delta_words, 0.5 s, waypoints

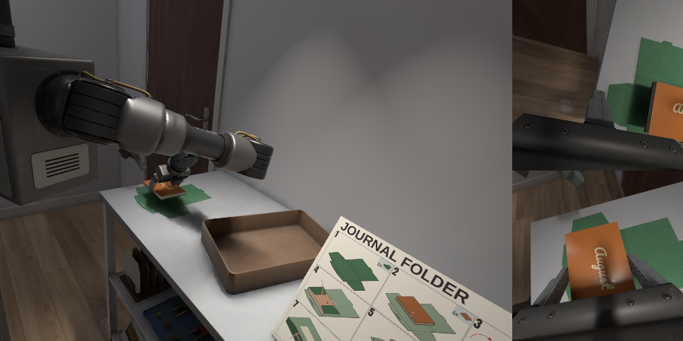R -277 495 1034, -40 80 44, 74 0 68, 98. L -405 484 1162, 34 88 33, 70 0 -72, 0. Base. Camera 561, 5 35 94, 99 -14 0

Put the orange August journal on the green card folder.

R left 9 down 27 away 3 ccw 2 close 9 L right 0 B500500500
